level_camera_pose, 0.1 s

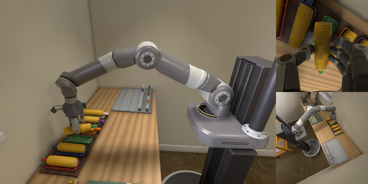R -337 551 689, -2 100 5, -31 -5 95, 38, tips 0 -32 176, 30 30 178, 0 30 178, -30 30 178. Base. Camera 660, 0 43 90, 100 -1 0
R416638422498600505469495595038t500500500i500500500m500500500r500500500 B500500500

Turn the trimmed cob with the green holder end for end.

R416637422497600504436495577023t500509498i500495498m500496499r500495499
